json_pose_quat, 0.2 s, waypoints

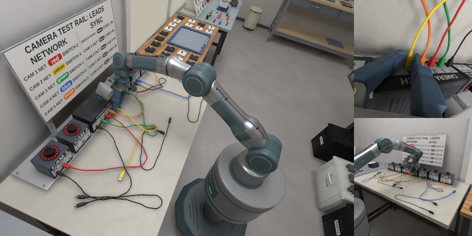R 685 -307 51, 16 34 -93, 36 86 37, 18. Base. Camera 535 419 842, -16 -65 -74, -98 5 17
{"arm": {"position": [0.685, -0.307, 0.051], "rotation": [0.047, 0.196, 0.962, 0.185], "gripper": 0.018}, "base": [0.000, 0.000, 0.000]}

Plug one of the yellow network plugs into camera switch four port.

{"arm": {"position": [0.686, -0.308, 0.051], "rotation": [0.048, 0.194, 0.962, 0.185], "gripper": 0.028}}
